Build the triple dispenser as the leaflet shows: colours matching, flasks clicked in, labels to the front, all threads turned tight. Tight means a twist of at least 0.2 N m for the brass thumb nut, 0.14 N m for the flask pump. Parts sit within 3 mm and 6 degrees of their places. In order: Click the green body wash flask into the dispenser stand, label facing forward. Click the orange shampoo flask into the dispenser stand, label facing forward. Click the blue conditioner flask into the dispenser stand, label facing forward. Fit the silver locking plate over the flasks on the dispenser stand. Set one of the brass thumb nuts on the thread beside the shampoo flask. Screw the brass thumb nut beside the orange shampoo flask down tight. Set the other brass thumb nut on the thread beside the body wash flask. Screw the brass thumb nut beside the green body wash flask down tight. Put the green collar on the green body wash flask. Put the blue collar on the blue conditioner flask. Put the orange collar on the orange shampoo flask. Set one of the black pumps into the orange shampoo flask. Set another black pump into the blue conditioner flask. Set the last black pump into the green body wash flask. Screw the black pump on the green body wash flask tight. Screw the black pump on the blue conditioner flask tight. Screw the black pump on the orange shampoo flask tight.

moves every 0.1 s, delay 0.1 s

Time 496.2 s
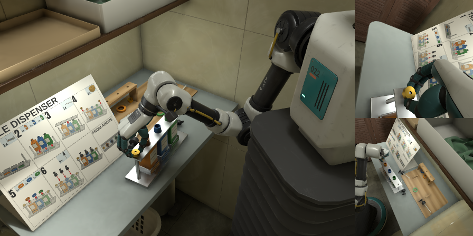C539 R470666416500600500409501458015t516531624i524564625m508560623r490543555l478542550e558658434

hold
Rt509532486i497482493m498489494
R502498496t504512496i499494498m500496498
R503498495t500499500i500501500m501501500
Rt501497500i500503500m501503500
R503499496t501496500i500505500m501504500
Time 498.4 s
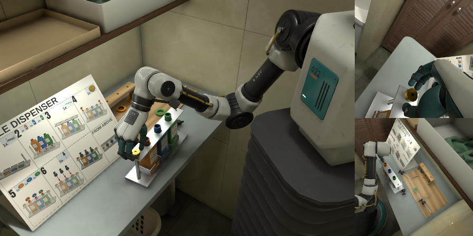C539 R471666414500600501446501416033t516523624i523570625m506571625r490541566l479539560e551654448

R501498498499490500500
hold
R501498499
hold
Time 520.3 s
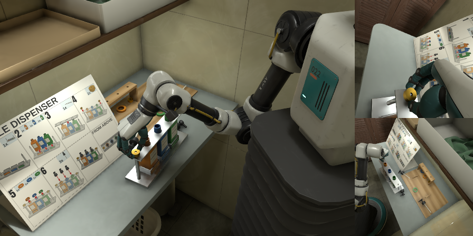C539 R470666415500600500410500456013t507532623i526561625m506559625r490543556l478542551e558658434

R501498498500507500500t517529488
hold
Rt518529488m500491496
hold
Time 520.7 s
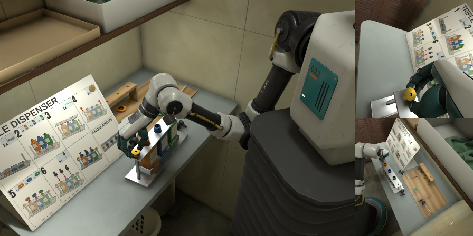C539 R470666415500600500406500467012t507532623i524561625m506558624r490543556l478542551e560658429

R501498498500500500500t518528488m499492497
hold
Rt519529488m499493497
hold
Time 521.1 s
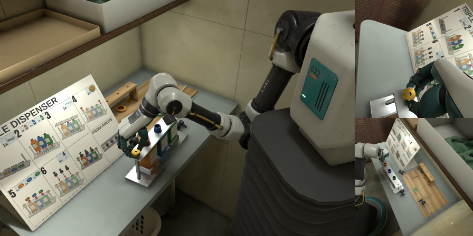C539 R470666416500600500406500467012t509532623i524562625m505556624r490543556l478542551e559658429

Rt515526490i497483494m500496498
R502498496t508512497i498492498m500498499
Rt499499500i499500500m500501500
R502498496t500497500i500502500m500503500
R502498496t501496500i500504500m500504500
Rt504492500i500509499m500512500r500499502l500499501
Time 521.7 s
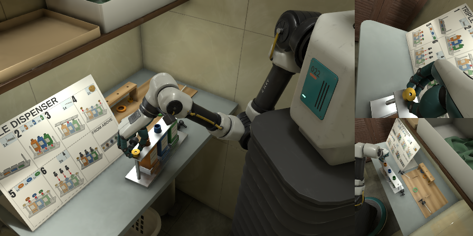C539 R470666415500600500406500467015t508530623i524563626m505557624r490543556l478542551e559658429

Rt506492501i500506500m501514501r500498506l501498505
Rt505495501m501510501r500499504l500499503
Rt503499501m501503501r501497504l501499505
Rt501502500m500499500r500498504l501499504
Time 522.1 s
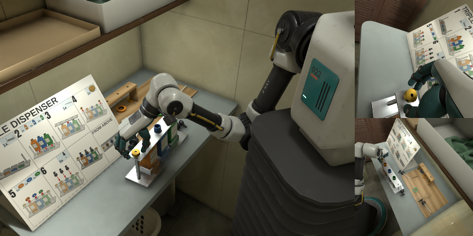C539 R470666414500600500406500467034t513522624i524571625m506571625r490541560l478540554e560658429

Rt501502500
Rm500499500r500500502
Rr500501502l500500501
R500499500500497500500
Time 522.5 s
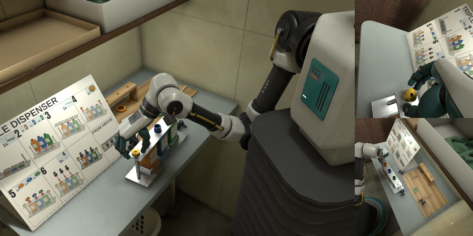C539 R470666415500600500406500467033t515523624i524571626m506571625r490539564l479539559e560658429

R499498501500491500500
R499498501500484501500
R500498499500478501500
R501499498500474500500
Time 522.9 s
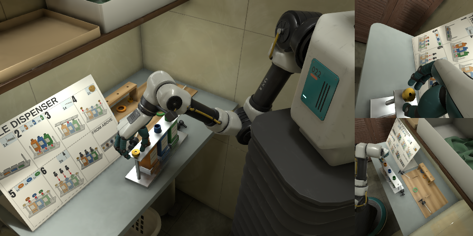C539 R470666415500600500412500452033t515523624i524571626m506571625r490540566l479539559e558658435

R501498498500470500500
R501498498500470500500
R501498498500472500500
R501498498500478500500
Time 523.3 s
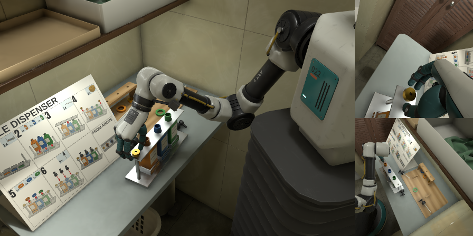C539 R470666415499600501439500421033t515523624i524571626m506571625r490540566l479539559e552654448

R501498498499484500500
R501498499500490500500
hold
hold
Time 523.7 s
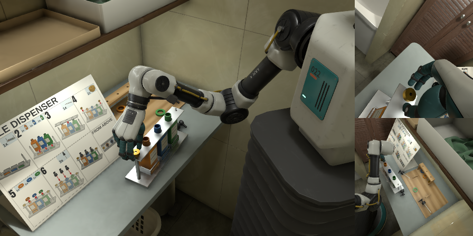C539 R470666415499600501457500410033t515523624i524571626m506571625r490540566l479539559e548651452

Rt500502500i500496500m500498500
Rt500512500i500488500m500488500
Rt501508499i499495499m500496499
Rt502523493i498489496m500490496r500500498l500500498
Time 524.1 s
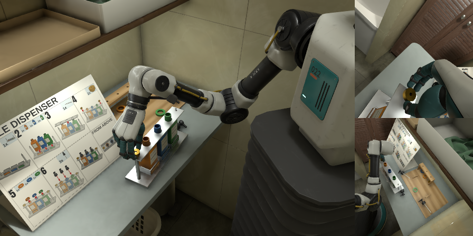C539 R470665415499600500457500410021t515528625i524564626m506564626r490540566l479539559e548651452

Rt504536483i497482492m499486492r500500497
R500498498t505541479i497478491m499483492r500500497l501500497
Rr500500497
Rt506540479i496476491m500484493r500500497l501501498
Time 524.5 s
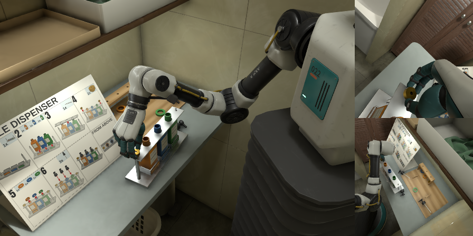C539 R470666415500600501457500410016t515532624i525564625m505561623r490540563l479539557e548651452

Rr500500497l501500498
Rr500500497l500500498
R500498497499499500500
Rt505539479i493479491r500501498l500500498
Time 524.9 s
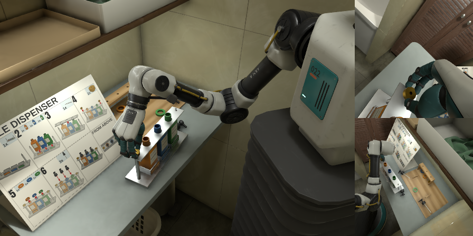C539 R470666415500600501457500410015t515532624i527562625m506560623r490540559l479540554e548651452

Rt505538480i493480491m499487493r500501498l500501498
R501498497500500500500t505537482i494480492m499487494
R501498497500505500500t505537481i495479491m500487493r500501499l500501499
R502498496500511500500t506538480i495478491m501486493l500501499
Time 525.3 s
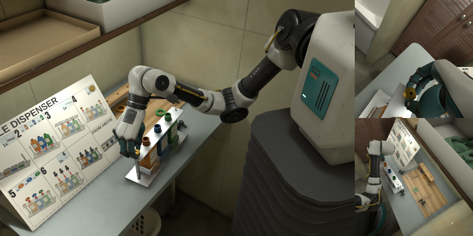C539 R470666415500600500456500410015t515532624i525563625m505560623r490541557l478541552e548651453

R503498496500514500500r499501499
R503498496500515500500
R503498496500516500500
R503498496500516500500t510539480r500501499
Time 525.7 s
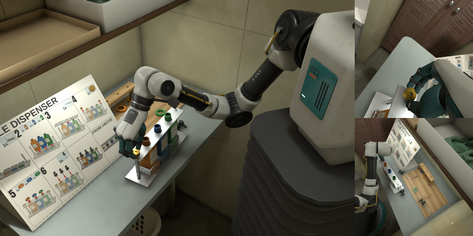C539 R470666415500600500439500420016t511531623i524563625m507561624r490542556l478542551e551653449

R503498497500516500500
R502498497500515500500t513539480m498484492
R502498497500516500500
R502498497500516500500
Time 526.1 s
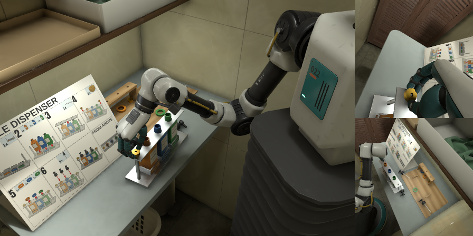C539 R470666415500600500423500436014t508532623i524562625m507561624r490543556l478542551e555656443

R502498498500516500500t517539480m499483491
R501497498500516500500
R501497498501513500500t520538480i497481492
R502498498501510500500
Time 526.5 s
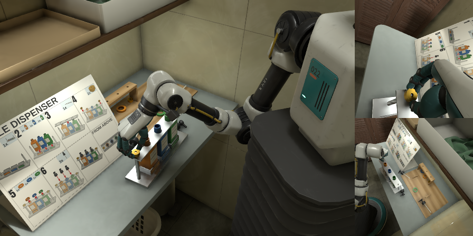C539 R470666414500600500411500454013t505533622i524560625m507562624r490543556l478542551e558658435

R502497498500507500500t522537481i496482492
R502497498500506500500t523536481
R502497497500506500500
R501498499500499500500t524535482
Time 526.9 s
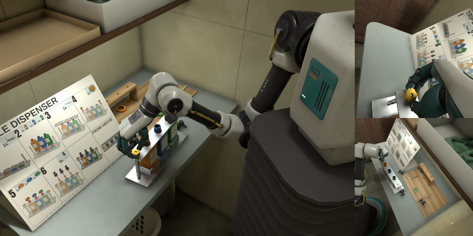C539 R470666415500600500407500462012t505533622i526560625m508562624r490543556l478542551e559658431

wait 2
R502498498
hold
Rt516526490i496486495m498487494
Rt506508499i498496499m499496499
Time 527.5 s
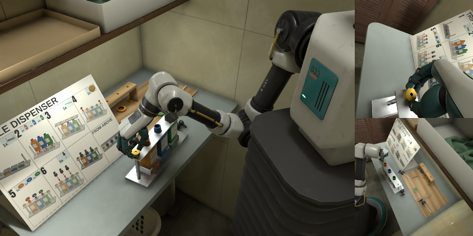C539 R470666415500600500408500460013t507533622i526560625m508562624r490543556l478542551e559658432

Rt500499500i500501500m500501500
Rt501497500i500504500m501503500
Rt502494500i500506500m501505500r500500501
Rt507490501i500510500m500509500r500497503l500500503
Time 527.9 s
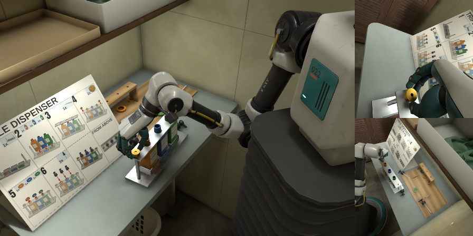C539 R471666414500600500408500460020t505530623i526563625m508565624r490543556l478542551e559658432

Rt508492501i499507500m499508501r500498506l500499504
Rt506497501i498503500m498502501r500499504l501498506
Rt503500501r500500506
Rl500500502
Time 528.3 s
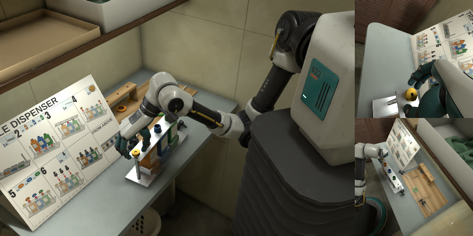C539 R471666414500600500408500461035t513522624i524571625m507572625r490540561l478540556e559658431

Rt501501500l500500502
Rt501501500r500500502
R500497499
R500492499t501500500
R501487499500500501500l501499501
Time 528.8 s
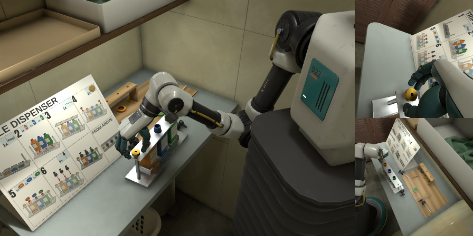C539 R471665414500600500408500461033t514523624i524571625m506571625r490540566l478540559e559658431

R503483500498499503500
R506481501497498505500
R514476502495498508500
R521474502493498509500
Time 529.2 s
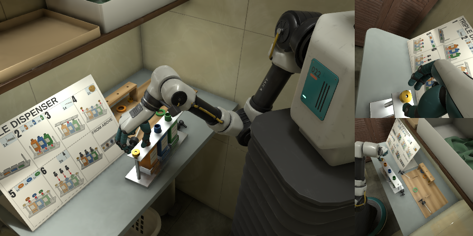C539 R471659415496600497409495459033t515523624i524571625m506571625r490540566l479539560e559658434

R522477502493498508500
R517483501495498506500
R509490499
hold
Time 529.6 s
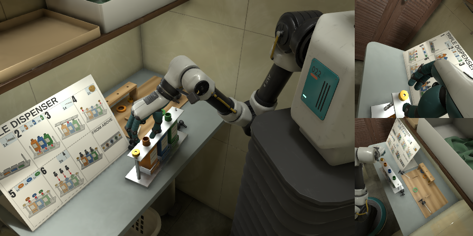C539 R479650416484598489411481458033t515523624i524571625m506571625r490540566l479539560e566658446

hold
hold
hold
hold
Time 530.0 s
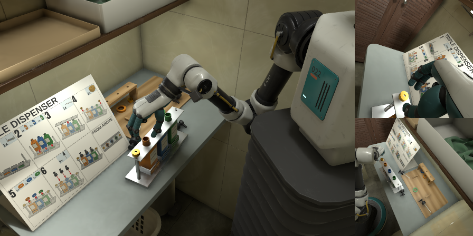C539 R479650415484598488411481458033t515523624i524571625m506571625r490540566l479539560e566658446

Rt506503501i500506501m500502501
Rt531518497i501523500m500512503r500498506l500500501
Rt548538483i503549490m500546500r498510535l499501516
Rt543554466i502556479m499564488r493553553l492525541
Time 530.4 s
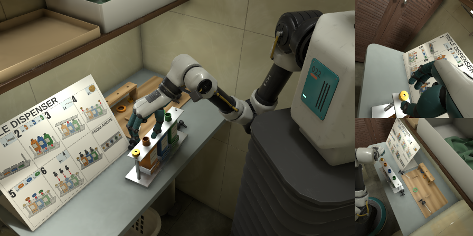C539 R479650416484598488411481458035t527528625i524580626m506575627r490539568l479539560e566658447

Rt514559457i501541478m498561475r493597527l480568533
Rt492545464i500522482m498535478r495591492l482580504
Rt487523483i500507494m499509492r500541485l490547490
Rt492507496i500500499m500496503r500509493
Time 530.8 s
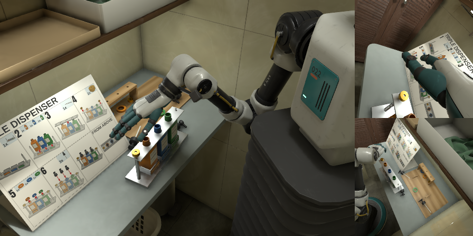C539 R479650415484598488411481458033t567595579i526638603m505648607r483629611l461602601e566658447

Rt497495508i501491508m500473517r500491507l500499500
Rt492488515i502483514m500420511r503442515l503475512
Rt483482516i502479515m501400469r507405486l512435501
Rt477483511i502484510m501429443r506419446l517427468
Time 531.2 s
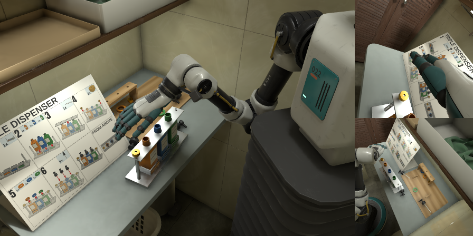C539 R479650416484598488411481458017t557599580i527634606m504629620r483630610l461613594e566658447

Rt483490505i501489506m501476453r504464442l511454454
Rt492495501i500492503l506490466
Rt499497500m500500493l502500488
Rt500498500m500501495r500501497l501501495
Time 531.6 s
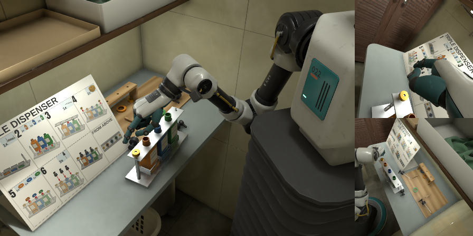C539 R479650416484598488411481458000t533581594i529612620m506539569r490537562l477536560e566658447

Rt500498500l501501497 B500500506
Rl500500498 B501500521
R500499499l500500499 B501500538
B502499549
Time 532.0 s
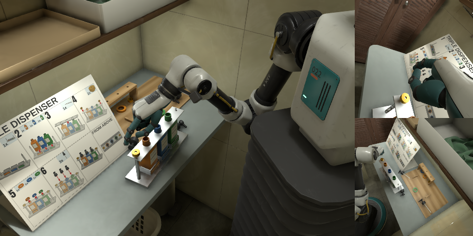C539 R479650414484598488412481457000t533579594i529609621m505540564r490538559l478537555e565658446

B502499549
B502500539
B501500520
hold
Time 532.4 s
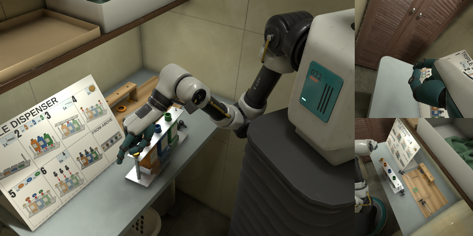C539 R475650397486598486419481444000t533578594i529610621m505540564r490538559l478537555e556658442

hold
hold
hold
hold
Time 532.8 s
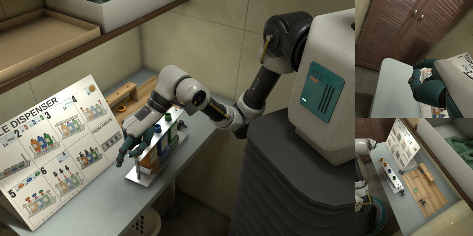C539 R475650396486598486420481443000t533578594i529610621m505540564r490538559l478537555e556658441

hold
R500502508501504499500
R499506519502510498500
R499510532503516497500
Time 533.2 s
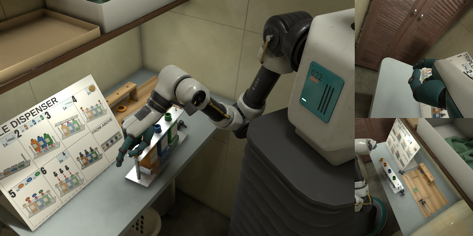C539 R475650396486598486420481444000t533578594i529610621m505540564r490538559l478537555e556658443

R499513541504520496500
R499515548505524496500
R498516552505527496500
R498517553506528498500
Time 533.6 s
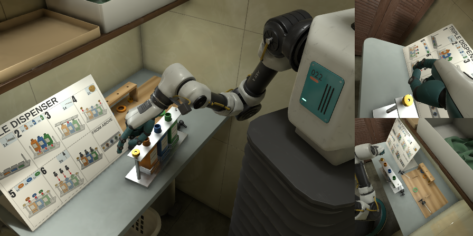C539 R475655411489599493407487464000t533578594i529610621m505540564r490538559l478537555e560652462

R498517553506528499500
R499517553505528501500
R499517554505528502500
R500517554506527503500
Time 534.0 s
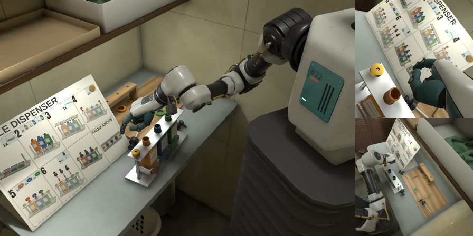C539 R474663438492599506401491508000t533578594i529610621m505540564r490538559l478537555e563639483

R500517554506527505500
R501517554506526506500
R501517553505524507500
R501517553504521508500
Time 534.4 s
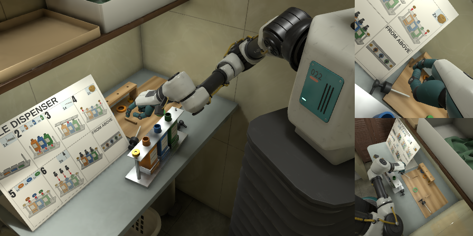C539 R475671461490598517411483543000t533578594i529610621m505540564r490538559l478537555e563625496

R501518553503518509500
R499521553501514511500
R497524551497509513500
R494526544491503513500
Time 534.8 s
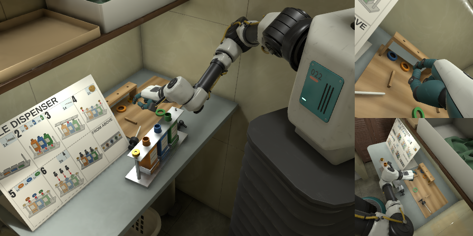C539 R475679485482595524429471564000t533578594i529610621m505540564r490538559l478537555e560610503

R492526535487499511500
R492521523486498509500
R493515513487498508500
R494509506490499507500
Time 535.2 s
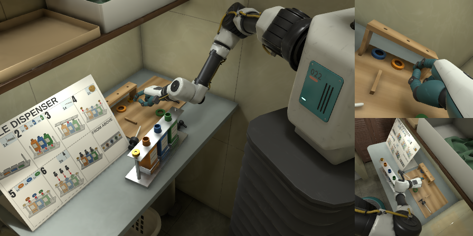C539 R472689499468594512434469569000t533578594i529610621m505540564r490538559l478537555e558601506

R496506503492500505500
R496505502493500504500
R496505501494500503500
hold
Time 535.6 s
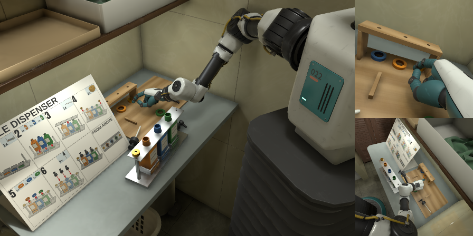C539 R469694502459591497436474572000t533578594i529610621m505540564r490538559l478537555e562605505

R499499499499500501500
R500498499
hold
hold
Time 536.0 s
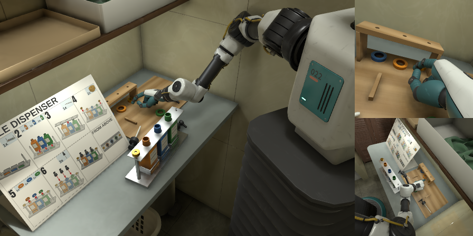C539 R469695502457590494437475573000t533578594i529610621m505540564r490538559l478537555e563607505

hold
hold
R499498498
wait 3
R497499500
R495500501499501501500
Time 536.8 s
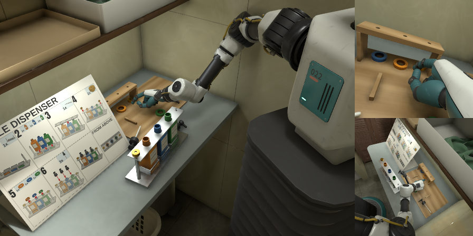C539 R468695502457590494437475573000t533578594i529610621m505540564r490538559l478537555e563608505

R492501503498501502500
R489502504498501502500
R487503504498501502500
R486503503498500502500
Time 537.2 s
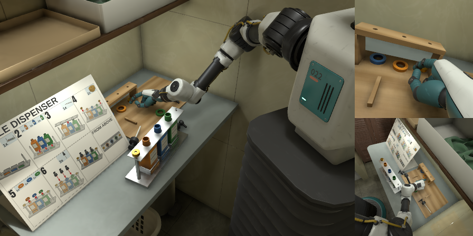C539 R465696504456589493438475574000t533578594i529610621m505540564r490538559l478537555e564612503

R487502503498500502500
R489502503
R491502502499501501500
R493501501499501501500
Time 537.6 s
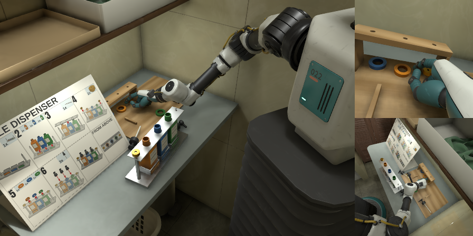C539 R460698505453588490439476575000t533578594i529610621m505540564r490538559l478537555e564619500

R494500501499500501500
R495499501
R497499500
hold
